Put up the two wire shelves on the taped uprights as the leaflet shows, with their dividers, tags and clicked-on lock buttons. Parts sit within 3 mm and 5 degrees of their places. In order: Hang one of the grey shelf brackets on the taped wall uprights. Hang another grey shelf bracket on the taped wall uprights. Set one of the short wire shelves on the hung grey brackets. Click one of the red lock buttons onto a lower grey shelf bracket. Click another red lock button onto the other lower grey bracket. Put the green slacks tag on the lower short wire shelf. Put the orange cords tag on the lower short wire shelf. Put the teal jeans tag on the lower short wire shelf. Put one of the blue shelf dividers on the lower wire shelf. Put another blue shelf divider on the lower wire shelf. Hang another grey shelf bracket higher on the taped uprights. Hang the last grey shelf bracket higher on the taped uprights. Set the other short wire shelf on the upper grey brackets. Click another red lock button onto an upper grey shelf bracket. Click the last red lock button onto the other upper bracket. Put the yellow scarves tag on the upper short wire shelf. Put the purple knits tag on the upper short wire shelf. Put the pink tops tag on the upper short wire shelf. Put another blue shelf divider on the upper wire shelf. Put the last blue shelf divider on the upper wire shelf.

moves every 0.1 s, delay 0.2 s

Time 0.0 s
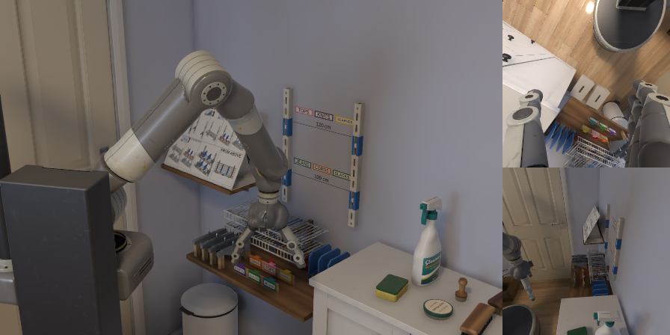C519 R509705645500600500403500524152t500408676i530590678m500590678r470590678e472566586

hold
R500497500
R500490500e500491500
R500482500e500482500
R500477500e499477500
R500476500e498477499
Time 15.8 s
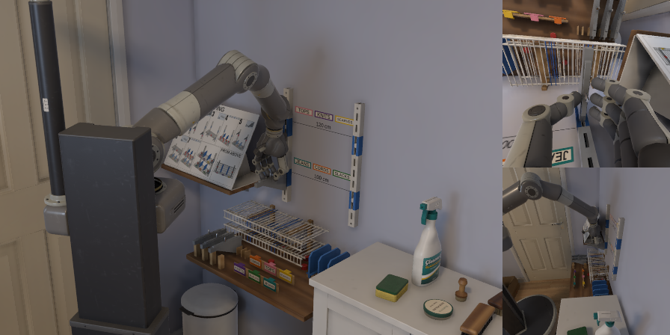C519 R516694797497597526430479568014t500480675i530517678m500517678r470517678e487580699

R470495468497499501500i500502500m500502500r500502500
R465505467498499502500
R465516472498498502500i500501500r500501500
R466525480499498503500t500499500
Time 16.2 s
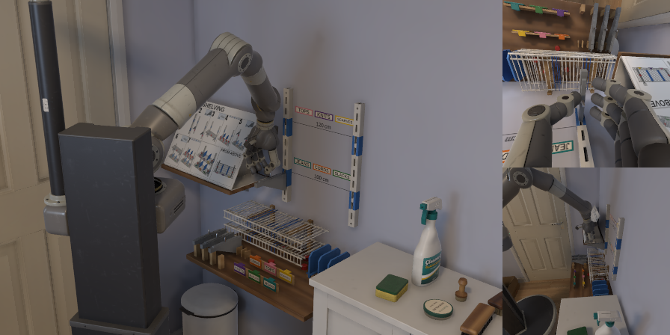C519 R505691786496597523429481568017t500479675i530519678m500519678r470519678e482567692

R470536488500498504500
R475544493502499503500
R479548495502499503500
R480549495502499503500
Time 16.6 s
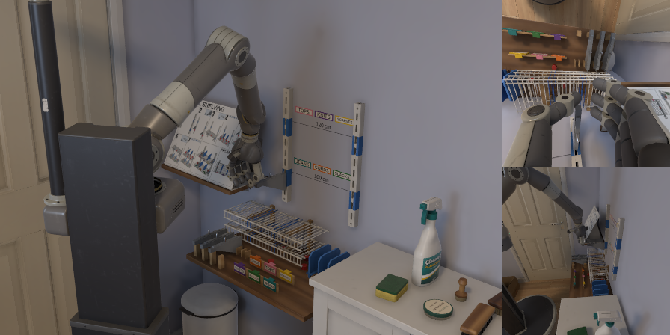C519 R490706778492597524429477566018t500478675i530520678m500519678r470520678e483569694

R480550496503500502500
R480549498
R482548503502501499500
R484545510502502499500
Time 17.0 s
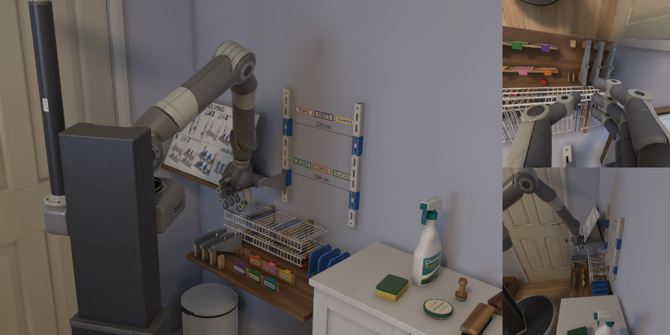C519 R481728777488596527429473565018t500478675i530520678m500519678r470520678e486582701

R490538513501502499500
R496530513501502498500
R499523508
R499517503
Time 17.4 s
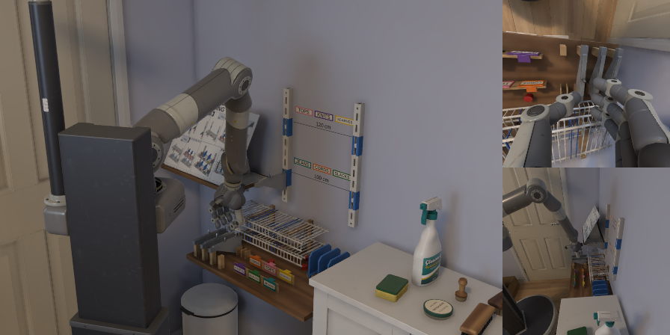C519 R476744781490595528430473566018t500478675i530520678m500519678r470520678e482594712

R501509500500500500500
hold
R500500500
hold
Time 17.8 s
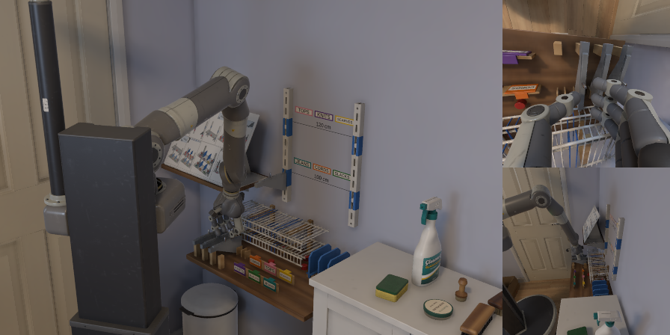C519 R476750783491595529430473567018t500478675i530520678m500519678r470520678e482599714

R500501500
R500507500
R500514499
R499517499
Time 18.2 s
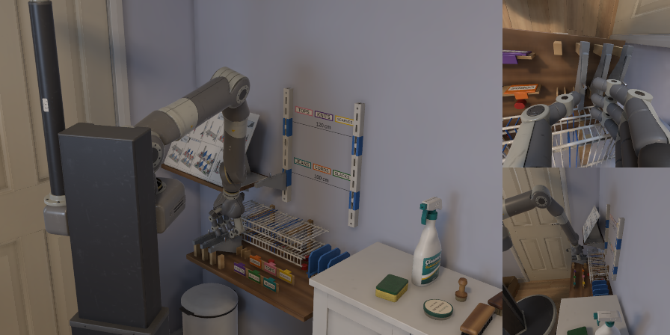C519 R476751783491595529430473567018t500478675i530520678m500519678r470520678e482600714

R500517500500499499500
R500516500
R500514500
R500509499
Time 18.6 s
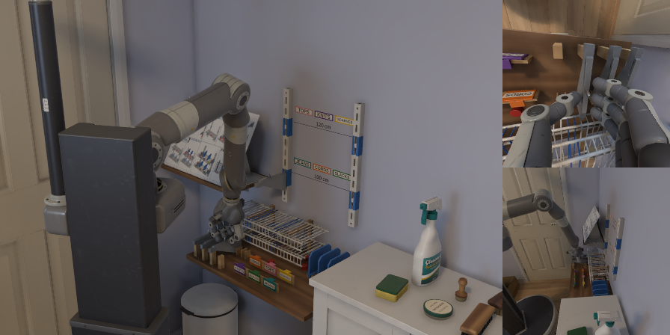C519 R476758783491596528430474566018t500478675i530520678m500519678r470520678e482606716

hold
hold
Rt500503500i500496500m500497500r500497500
Ri500495500m500496500r500496500
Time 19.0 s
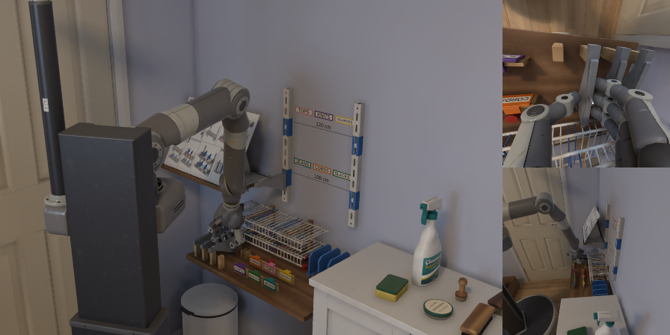C519 R476761783491596528430474566018t500478675i530520678m500519678r470520678e482608717

Rt500503500m500496500r500496500
Rt500503501i500495500m500496500r500496500
Rt500499501i500495500m500495500r500495500
Rt500505498i500497499m500498499r500498499
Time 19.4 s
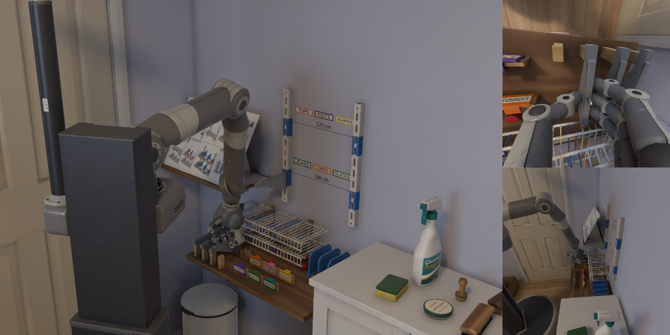C519 R476761783492596528430474566012t500480676i530515678m500516678r470516678e481608717

Rt500517492i500492496m500493497r500493497
Rt500529485i500486493m500487494r500487494
R500499501t500530484i500485493m500485494r500485494
R500492501t500530484i500484493m500484493r500484493
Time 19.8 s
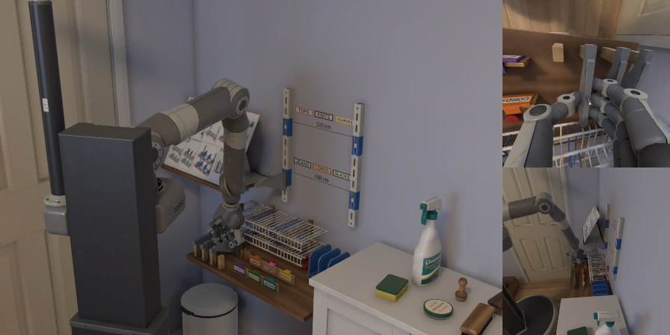C519 R476761783492596528430474566009t500482675i530514678m500514677r470514677e481608717

R500484500
R500476498
R500472494499501499500m500485494r500485494
R504469484496502496500
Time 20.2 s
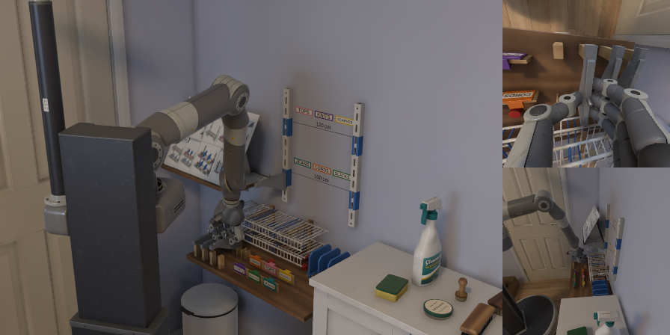C519 R476755782492596528430474566008t500483675i530513677m500514677r470514677e481602716

R508467475494503493500
R516466470493504490500
R524467469492504488500
R529469470492504488500
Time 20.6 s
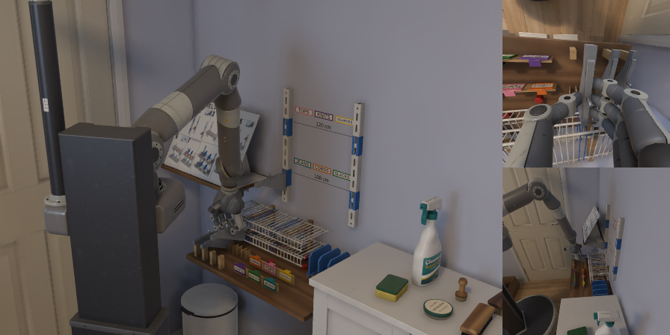C519 R482739771505598520431488571008t500483675i530513677m500514677r470514677e470584716

R532470472493504489500
R537472476494504490500
R542475479494504492500
R546477482495503494500
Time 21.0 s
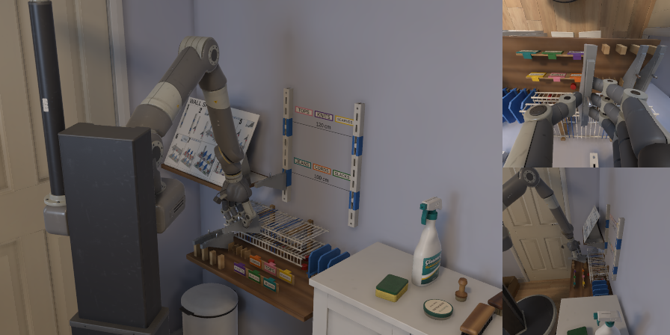C519 R494728760519598512434504575008t500483675i530513677m500514677r470514677e458572715

R548478483496502496500
R547478485497501498500
R547479485497501500500
R548479484499500503500
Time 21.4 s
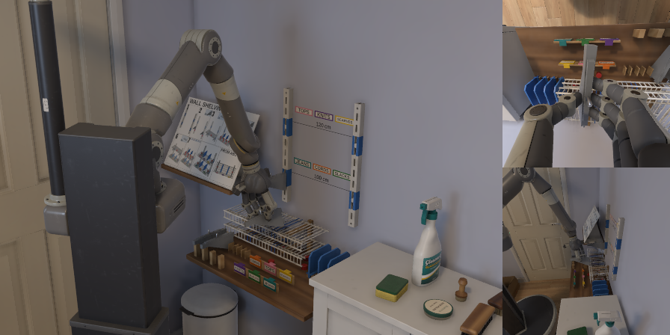C519 R514718752524597505437512577008t500483675i530513677m500514677r470514677e464567708

R548480483500499505500
R549480482502498507500e538500463
R548481483504498509500e538503461
R548481482506497510500e538507459
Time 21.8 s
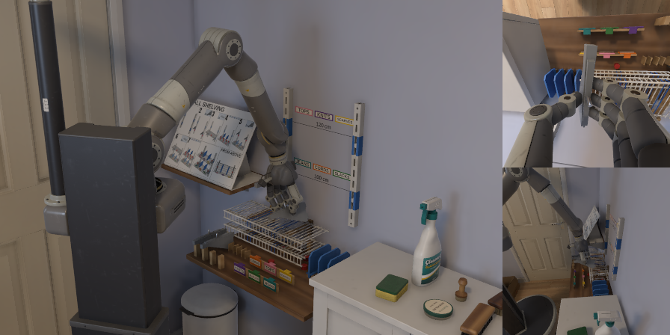C519 R535709744518598505435508576008t500483675i530513677m500514677r470514677e480566693

R549483481508496510500e538512457
R548485482509495510500
R545488486510495509500
R537493494508496506500
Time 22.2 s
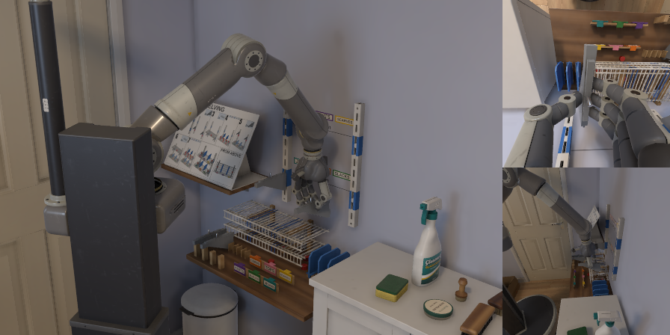C519 R556702736502599516431490572008t500483675i530513677m500514677r470514677e497571675

R528498502505498503500
R518501510503499501500
R513502511
R507501507
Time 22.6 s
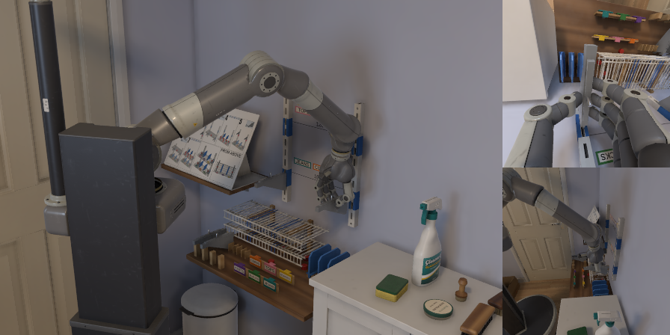C519 R569700736495597524429479568008t500483675i530513677m500514677r470514677e505581668

hold
hold
hold
R500500503501501499500
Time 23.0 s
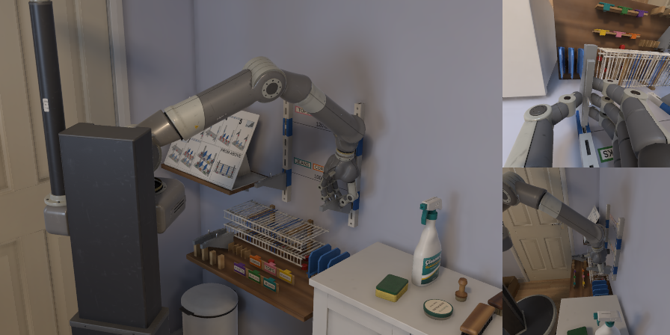C519 R570700738495597525429479568008t500483675i530513677m500514677r470514677e506583670

R500501505501502499500
R500500504
R501500503
R503500503
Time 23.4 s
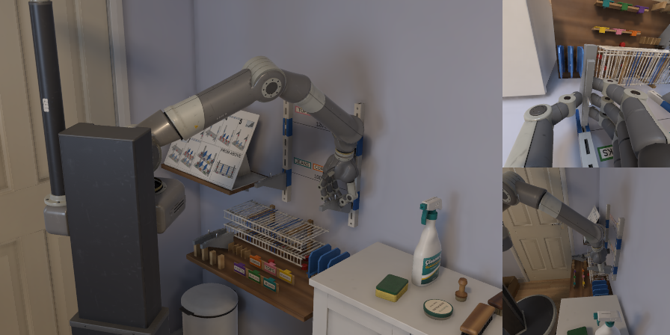C519 R571701740497597526431479569008t500483675i530513677m500514677r470514677e506583670

R504500504
R505500506
R506501506
R506503505
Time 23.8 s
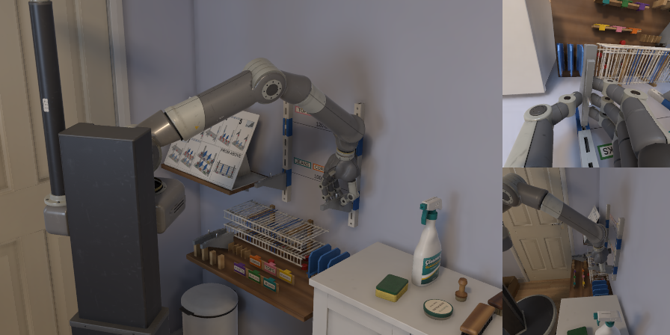C519 R572701742496597526430479569008t500483675i530513677m500514677r470514677e506586672

R503505503
R500507501
R500506500
R500504500
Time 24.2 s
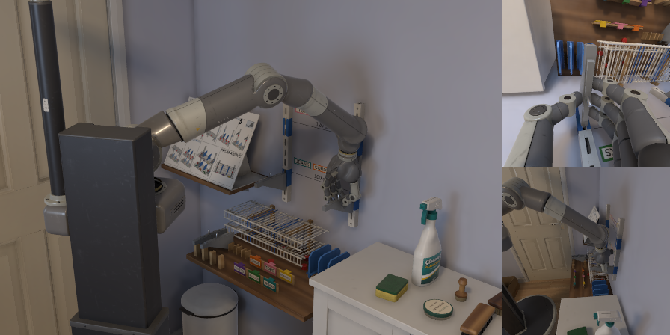C519 R574703743496597525430479569008t500483675i530513677m500514677r470514677e507589673

hold
hold
R500500500
hold
hold
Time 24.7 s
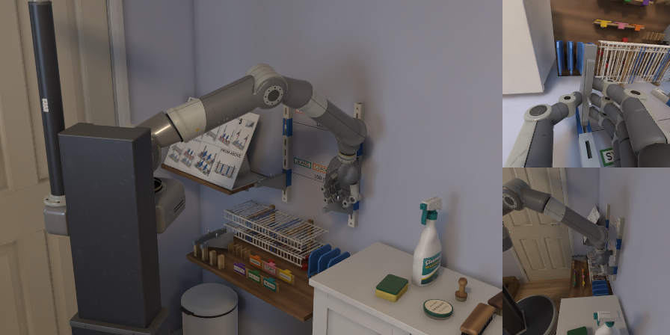C519 R574704743497597526430479569009t500482675i530514677m500514677r470514677e507589673

hold
Rt500518492i500490496m500491496r500490496
Rt500503499i500498500m500498500r500498500
Rt500499500i500501500m500501500r500501500
Rt500498500i500502500m500502500r500502500
Ri500502500m500502500r500502500
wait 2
Rt500499500
hold
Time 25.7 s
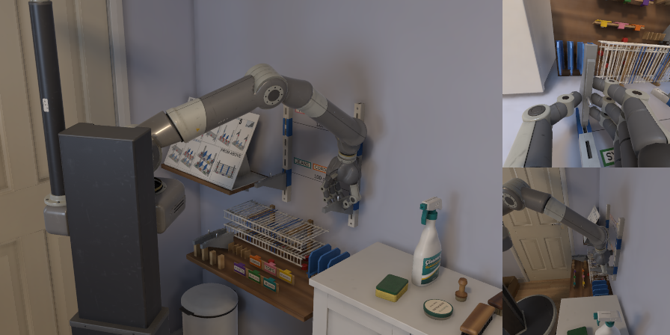C519 R574704743497597526430479569014t500479675i530516678m500517678r470517678e507589673

hold
R498493498t500494500i500508500m500507500r500507500
R496485496t500488500i500515500m500514500r500514500
R492474492500501500500m500513500
R488469489500502499500
R483472490500507497500m500504500r500504500
R476481495500512496500t500498501
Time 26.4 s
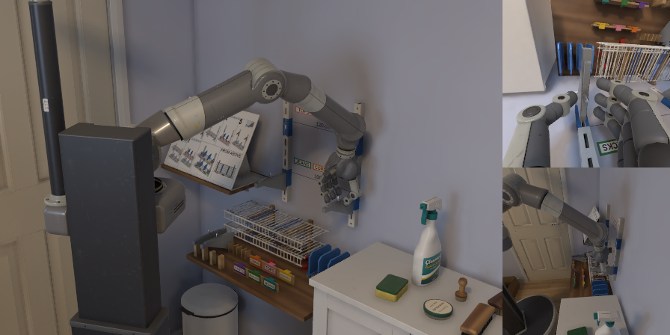C519 R571694740498597526431480570038t500468675i530530678m500530678r470530678e503579669

R471492504501515495500
R469501512502517495500
R469509517502518495500
R469514519503517494500
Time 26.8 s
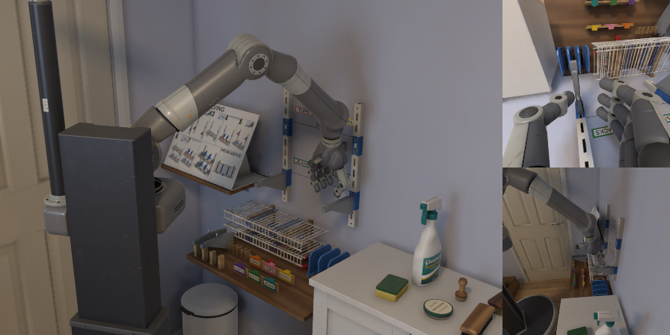C519 R559690741511596527447483583042t500466676i530531678m500531678r470532678e492564671

R469518519505517494500
R469520517506517495500
R469521516507517495500
R469522517507516495500
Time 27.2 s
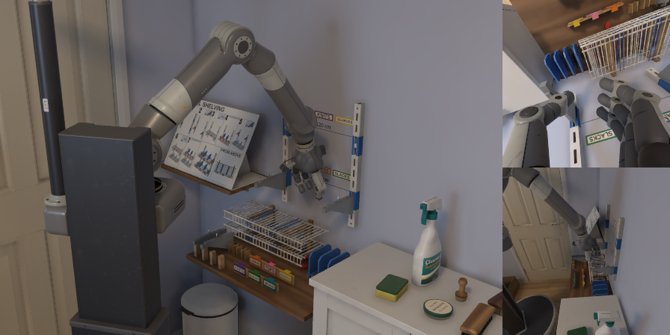C519 R546697749526592528469480593042t500466676i530531678m500531678r470532678e481559684

R468522516509516495500
R468522515510516496500
R469523513511515496500
R470524513512514497500
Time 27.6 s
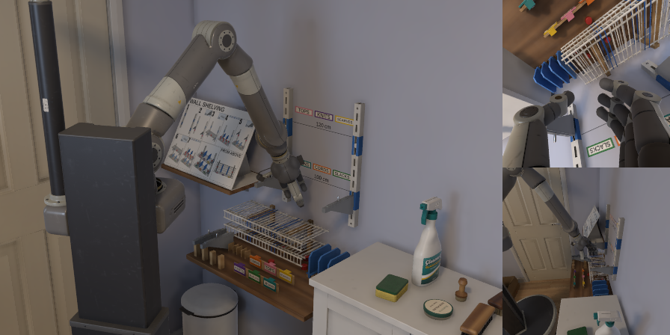C519 R534705756538587532488471595042t500466676i530531678m500531678r470532678e467562701

R471524512513513497500e490519522
R471523511514512498500e496521519
R471523509515511498500e500523518
R472523510516510499500
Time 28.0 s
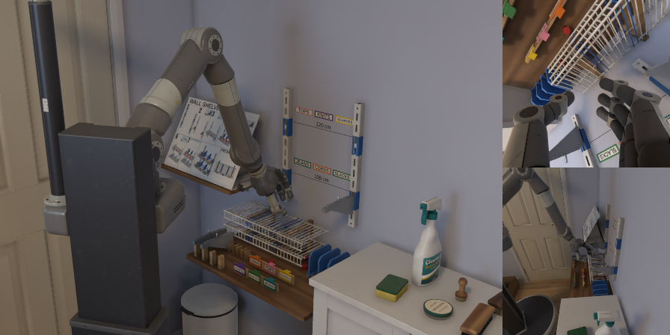C519 R522715762549579538506453588042t500466676i530531678m500531678r470532678e462570712

R473523509516510500500
R474522509517509500500
R474521510517508499500
R475521510518507500500
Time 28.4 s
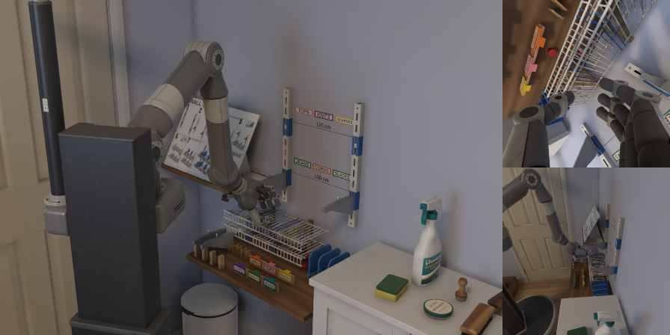C519 R509726766558566548520432570042t500466676i530531678m500532678r470532678e464583719

R477521509518506500500
R479521508518505500500
R481521509518505500500
R484520509516504500500
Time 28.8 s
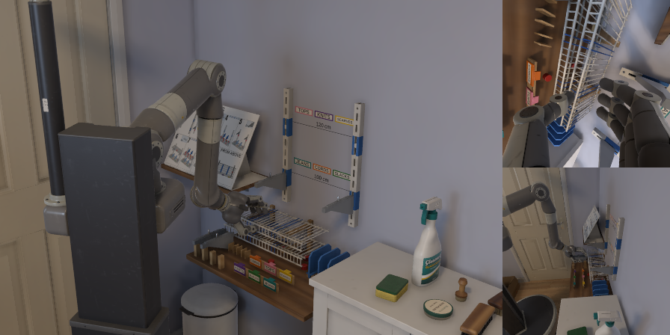C519 R500734770563554556526417550042t500466676i530531678m500532678r470532678e465601726

R492518511513503500500e504539504
R501515513509502500500
R509512513505501500500
R510508512
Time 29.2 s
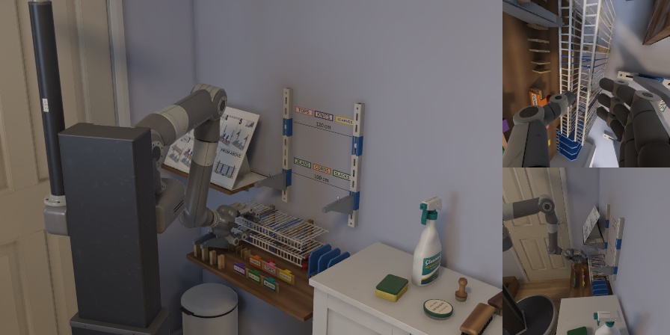C519 R495742775566541563528409529042t500466676i530531678m500532678r470532678e465618728

R507504506
hold
hold
hold
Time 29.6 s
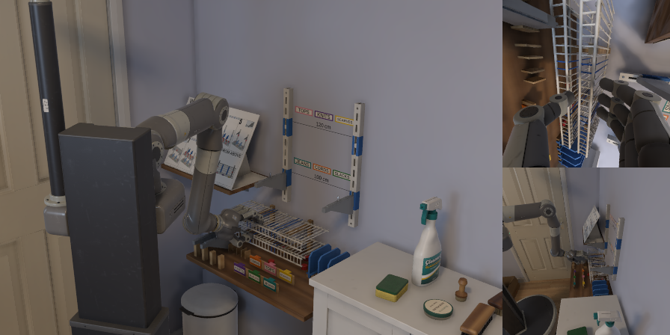C519 R498745779567539564528408527042t500466676i530531678m500532678r470532678e466621728

R502501504500499500500
R505503508
R508505509
R508505509499500500500
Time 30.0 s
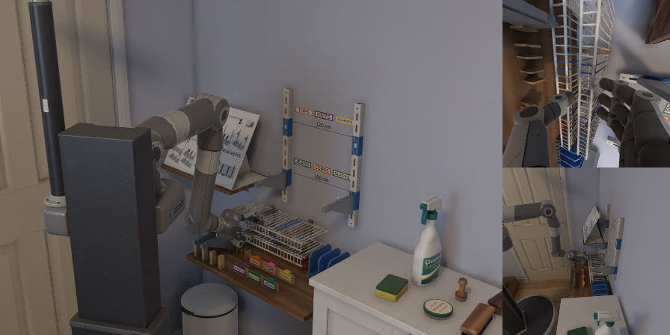C519 R499746781566539564528408527042t500466676i530531678m500532678r470532678e466621728

R508504508
R506504507
R504502504
hold
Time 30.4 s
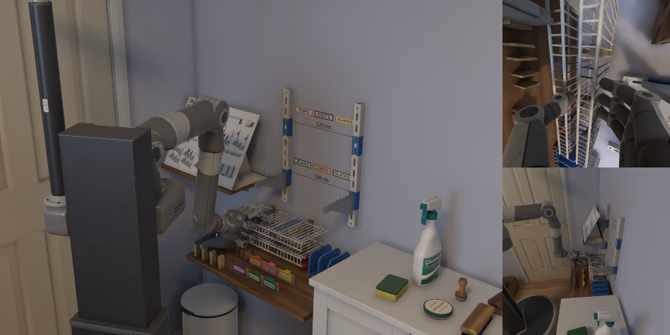C519 R503748784566539564528408528042t500466676i530531678m500532678r470532678e466623728

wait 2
Rt500505500i500496500m500496500r500496500
Ri500495500r500495500
Rt500506500i500495500m500496500
Rt500506500i500495500m500496500r500495500
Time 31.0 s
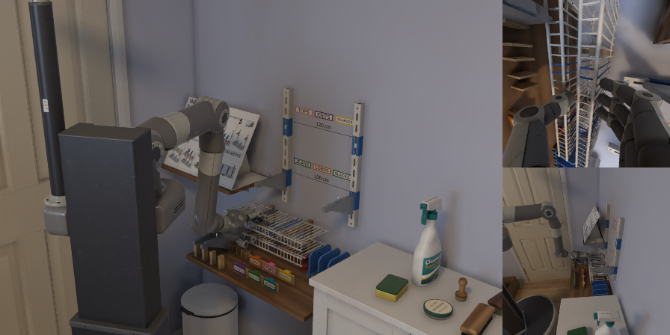C519 R503748784566539564528408528036t500469676i530528678m500529678r470529678e466623728

Rt500500499i500499500m500496500r500500501
Rt500500499m500499500r500501500
Rt500517494i500491497m500493498r500491497
Rt500534486i500483494m500485495r500482494
R500499500t500544478i500477492m500478492r500477492
R499494499500500501500t500538479i500477491m500478492r500478492
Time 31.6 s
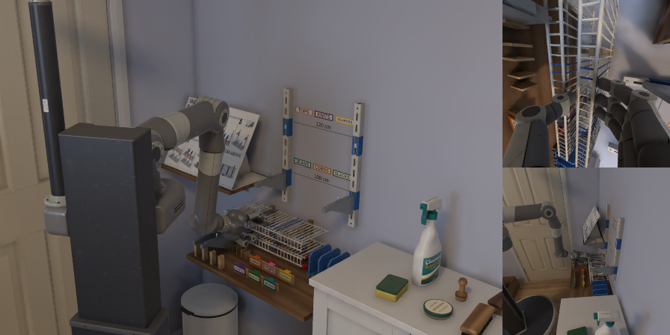C519 R503748784566539564528408528030t500472675i530526678m500526678r470526678e466623728

R498489497499500501500t500530482i500480492m500482493
R497480493498500501500
R496474487496500502500i500481493r500482493
R496469477492500505500
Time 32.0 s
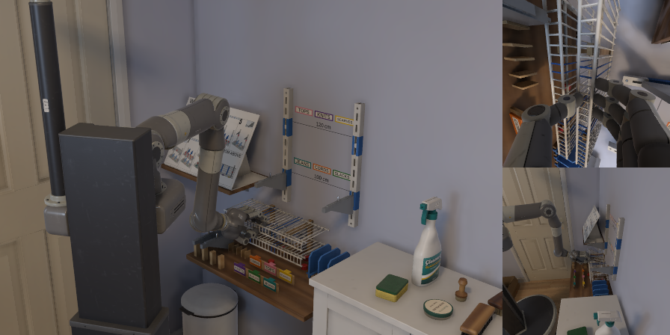C519 R502745783565541563529409529015t500483673i530522677m500521677r470522677e466617728

R497466468489500507500
R498465461487500507500e504439479
R498466457487501507500e502440475
R497466457487501507500e496442472
